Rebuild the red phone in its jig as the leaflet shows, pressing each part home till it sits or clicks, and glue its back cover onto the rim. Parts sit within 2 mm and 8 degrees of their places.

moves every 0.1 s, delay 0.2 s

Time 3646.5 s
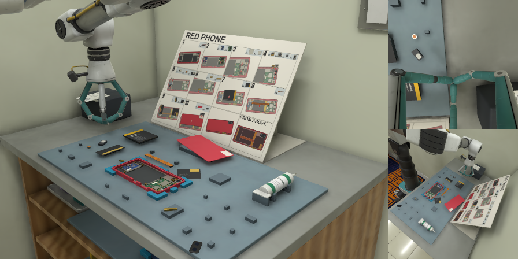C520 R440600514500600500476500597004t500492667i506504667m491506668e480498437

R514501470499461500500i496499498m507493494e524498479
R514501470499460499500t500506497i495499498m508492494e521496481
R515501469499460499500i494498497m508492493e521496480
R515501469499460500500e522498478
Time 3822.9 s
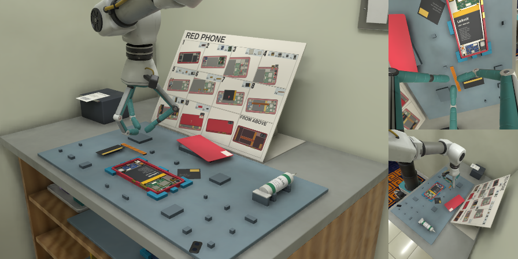C520 R470592475495600505401495509020t500483667i514508667m486508667e506489390

R501500497497538498500e496507503
R501502497497536498500
R501511498497530498500
R500520498498522498500
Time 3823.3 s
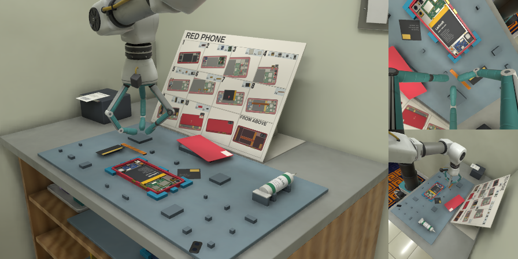C520 R471592473498600502414497551022t500483667i515509667m485509667e505492390

R499523498499513499500
R499519499
R499512499
hold
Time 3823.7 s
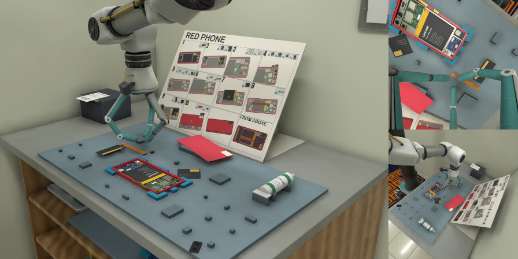C520 R471597473500600500429500570022t500483667i515509667m485509667e503496391

hold
hold
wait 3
R499505500498499498500
R499510500496499496500
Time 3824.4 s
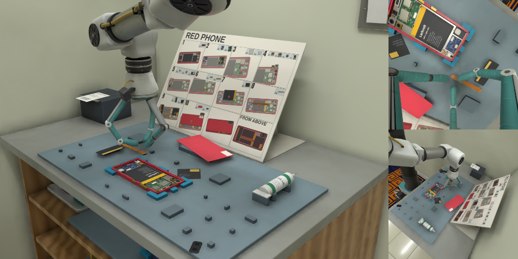C520 R471599473500600500430500571022t500483667i515509667m485509667e502497390

R498515500495498496500
R499515500496499496500
R499514499
R499511499
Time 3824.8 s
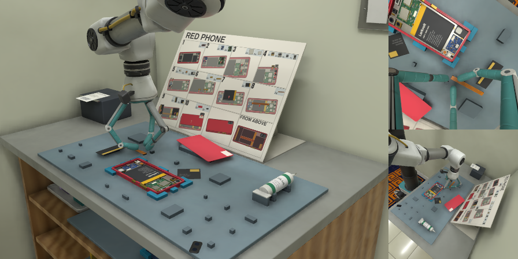C520 R472603473503600496429505570022t500483667i515509667m485509667e500498393

R499508499
hold
hold
Rt500502500i498499500m502499500
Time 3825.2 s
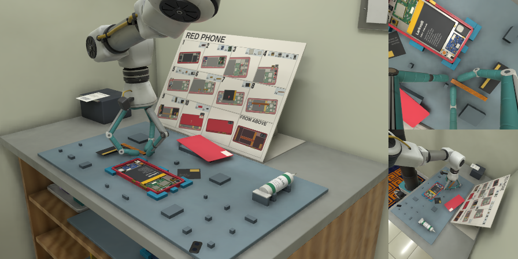C520 R472606472505600495429507570022t500483667i515509667m485508667e498500395

Rt500505500i496498500m504498500
hold
Rt500505501i496498501m504498501
Rt500505501i496498501m504498501
Rt500505500i496498500m504498500
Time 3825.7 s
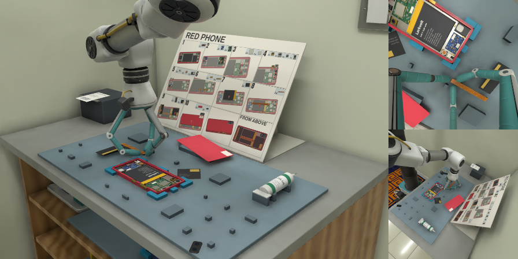C520 R472606472505600495429507570014t500487667i512507667m488507667e498500395

Rt500506500i501500500m500500499
Rt500505500i501500500m499500500
Rt500502498i496498498m503498498
Rt500502497i494497497m506497497
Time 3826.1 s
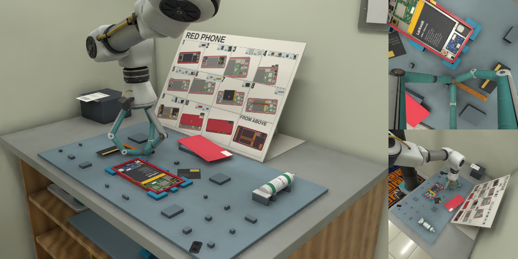C520 R472606472505600495429507570008t500491668i510505668m491505668e498500395

Rt500502498
Rm505499499
hold
Rm505499499
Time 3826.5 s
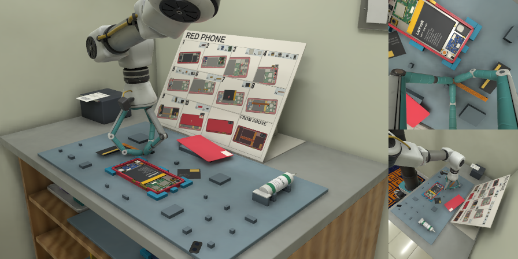C520 R472606472505600495429507570005t500494666i509504666m491504666e498500395

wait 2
R498501499
R498499499
R498497499
R498494499
R498491500t500502499i495498498m505498498
R499490500
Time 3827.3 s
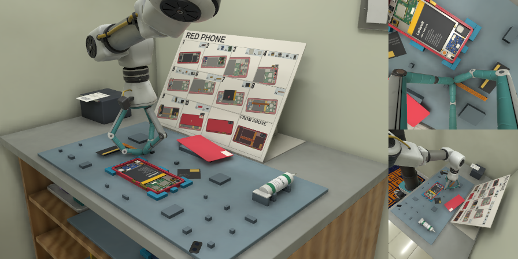C520 R472605472505600495429507570003t500495666i509504666m492503667e498500395

R499491500e502493503
R499493500i495498498
hold
hold
